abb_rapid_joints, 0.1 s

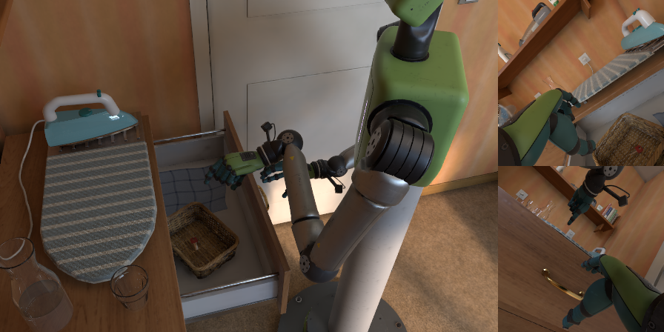R joints -29 25 -27 99 20 28 -11, 337 -108 110, 70 35 -62, 55 27 79, 96, tips 15 -12 123, 21 106 124, 4 106 125, -13 107 122, -28 104 102. L joints 16 11 -59 116 -52 -105 71, 460 83 286, 45 28 -85, -72 -45 -53, 49, tips 15 -3 124, 15 -90 125, 6 -44 74, -10 -40 66, -21 -39 60. Camera 171 916 1175, 18 -71 -68, -97 -25 0
T_ROB_R: MoveAbsJ [-28.9,25.3,-27.0,98.6,19.9,27.8,-10.8], vmax, fine, tool0;
T_ROB_R: g_MoveTo 96.0;
T_ROB_R: Set_thumb [15.0,-12.0,123.1];
T_ROB_R: Set_index [21.1,105.7,124.2];
T_ROB_R: Set_middle [4.0,106.3,125.3];
T_ROB_R: Set_ring [-12.5,106.7,121.6];
T_ROB_R: Set_little [-28.1,104.4,102.2];
T_ROB_L: MoveAbsJ [16.3,11.1,-58.7,115.6,-51.8,-105.2,70.6], vmax, fine, tool0;
T_ROB_L: g_MoveTo 48.9;
T_ROB_L: Set_thumb [14.8,-3.2,124.1];
T_ROB_L: Set_index [14.8,-90.5,125.1];
T_ROB_L: Set_middle [6.4,-43.7,74.4];
T_ROB_L: Set_ring [-9.9,-40.3,66.2];
T_ROB_L: Set_little [-21.1,-39.0,59.6];

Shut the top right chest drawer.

T_ROB_R: MoveAbsJ [-27.7,24.6,-27.2,98.2,19.9,26.7,-10.8], vmax, fine, tool0;
T_ROB_L: MoveAbsJ [16.3,11.1,-58.7,115.6,-51.7,-105.2,70.6], vmax, fine, tool0;
T_ROB_L: g_MoveTo 48.7;
T_ROB_L: Set_thumb [14.8,-3.0,124.0];
T_ROB_L: Set_index [14.8,-90.4,125.2];
T_ROB_L: Set_middle [6.4,-43.8,73.8];
T_ROB_L: Set_ring [-10.0,-40.3,65.8];
T_ROB_L: Set_little [-21.1,-39.1,58.7];
